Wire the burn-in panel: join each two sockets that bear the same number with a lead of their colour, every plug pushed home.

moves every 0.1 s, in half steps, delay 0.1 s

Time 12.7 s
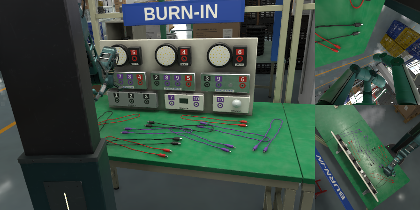C523 R406623571449570449466430437038t500530606i522513652m478513653e424575523

R483520466494450485500
R487518472496460486500
R489514478496470489500
R494508488499482494500
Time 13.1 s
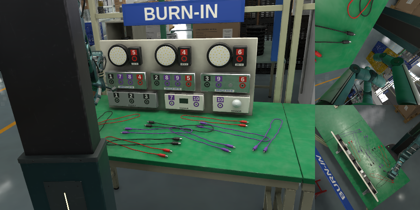C523 R404628564479571432482429432037t500530606i522513652m478513653e418574525

R498502496
hold
hold
hold
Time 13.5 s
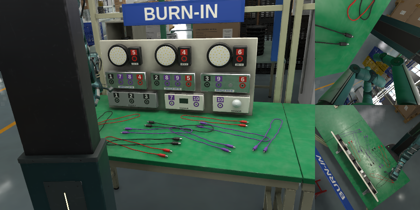C523 R403629562486571431486429430038t500530606i522513652m478513653e416575524

R500510500e500508500
R500526500e499524502
R500540500e499538502
R500550500e499542502
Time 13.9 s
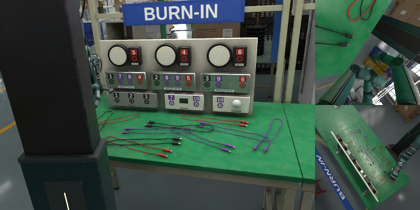C523 R403633562486571431486429431037t500530606i522513652m478513653e416579524

R500548500e499540502
R500542500e499538502
R500538500e499538502
R500536500e499540502
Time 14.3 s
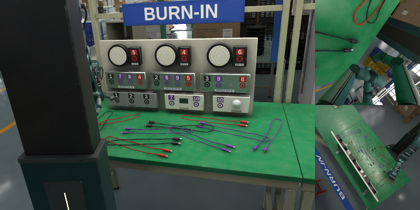C523 R403642562486571431486429431038t500530606i522513652m478513653e416585524

R500532500e500542500
R500522500e500536500
hold
hold
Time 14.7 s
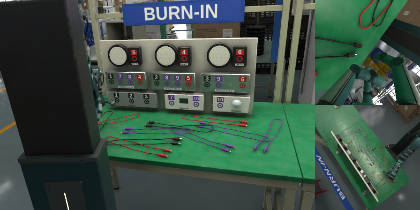C523 R403648562486571431486429431038t500530606i522513652m478513653e416594524

hold
hold
hold
R500518500
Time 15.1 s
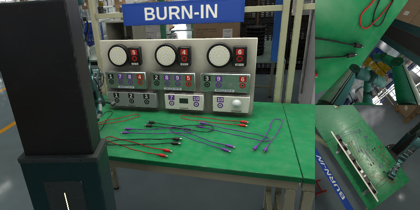C523 R403648562486571431486429431037t500530606i522513652m478513653e416594524

R500534500
R500538500
R500532500
R500522500
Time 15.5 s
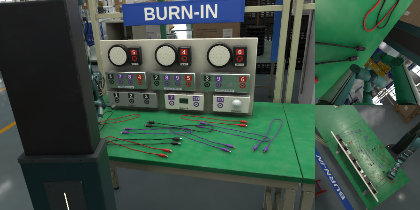C523 R403655562486571431486429431038t500530606i522513652m478513653e416594525

R500514500
hold
hold
hold
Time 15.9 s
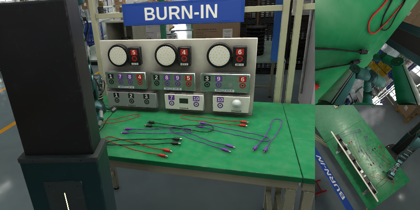C523 R403657562486571431486429431037t500530606i522513652m478513653e416593525

R500500500
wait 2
R500512497
R501526493
R503536490
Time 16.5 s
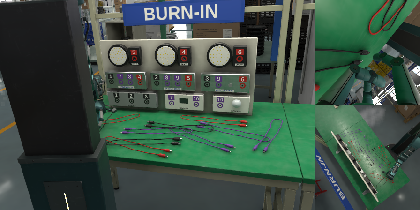C523 R403659562486571431486429431037t500530606i522513652m478513653e416594525

R502538491500498500500
R501534496
R501528498
R500518500
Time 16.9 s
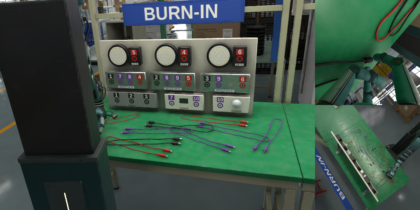C523 R404667560487571430487429431038t500530606i522513652m478513653e416593526

R500510500
R500504500
hold
hold
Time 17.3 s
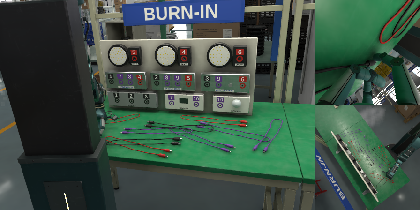C523 R404668560487571431487429431037t500530606i522513652m478513653e416593526

Ri491495500m508495500
Ri480488491m520489492
Ri478487487m522487487
Ri478487486m522487486
